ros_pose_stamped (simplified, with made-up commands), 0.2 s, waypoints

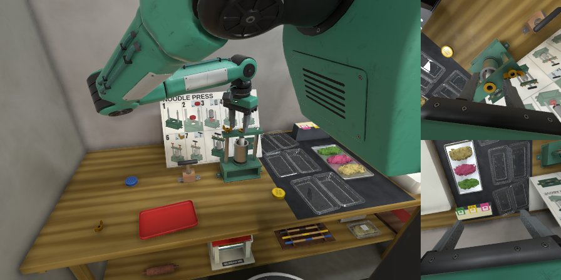R 584 -258 1125, 0 0 -100, 0 100 0, 110. L 453 117 994, 1 -1 -100, 80 60 0, 47. Base. Camera -182 326 1346, 84 -14 -52, -17 -98 -2
right_pose: {position: {x: 0.5838, y: -0.2582, z: 1.1255}, orientation: {x: 0.000, y: -1.000, z: 0.000, w: 0.001}}
right_gripper: {position: 0.1100}
left_pose: {position: {x: 0.4526, y: 0.1166, z: 0.9940}, orientation: {x: 0.445, y: 0.895, z: -0.004, w: 0.008}}
left_gripper: {position: 0.0466}
base: {forward: 0.0000, left: 0.0000, turn_left: 0.000}

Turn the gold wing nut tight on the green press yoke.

right_pose: {position: {x: 0.5832, y: -0.2579, z: 1.1260}, orientation: {x: 0.000, y: -1.000, z: 0.000, w: 0.001}}
left_pose: {position: {x: 0.4327, y: 0.1300, z: 0.9933}, orientation: {x: 0.405, y: 0.914, z: -0.003, w: 0.008}}
left_gripper: {position: 0.0464}
base: {forward: 0.0000, left: -0.0002, turn_left: -0.001}
